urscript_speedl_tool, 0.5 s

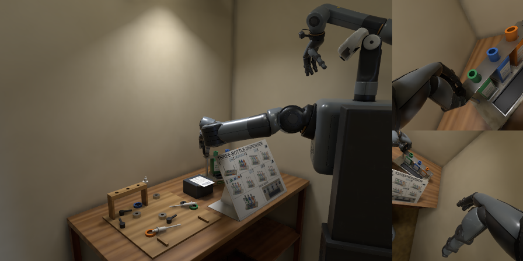R 539 12 1250, 36 92 -18, -11 23 97, 96, tips 17 -13 122, 29 106 123, 6 107 125, -18 107 121. L 58 483 1501, -1 100 0, 11 1 -99, 23, tips 16 -25 124, 25 -67 124, 6 -64 125, -13 -42 57. Base. Camera 653, 0 23 97, 100 1 0

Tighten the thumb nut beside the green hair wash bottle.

speedl(in_tool([0.000, 0.000, 0.000, 0.00, 0.00, 0.00]), a=5) # right
rq_move(0) # right
set_thumb([0.000, 0.000, 0.000]) # right
set_index([0.000, 0.000, 0.000]) # right
set_middle([0.000, 0.000, 0.000]) # right
set_ring([0.000, 0.000, 0.000]) # right
speedl(in_tool([0.000, 0.000, -0.001, -0.02, -0.01, -1.49]), a=5) # left
rq_move(175) # left
set_thumb([-0.001, 0.006, 0.001]) # left
set_index([0.000, -0.005, 0.000]) # left
set_middle([0.000, -0.007, 0.001]) # left
set_ring([0.000, 0.000, 0.000]) # left
set_base([0.000, 0.000, -0.002])
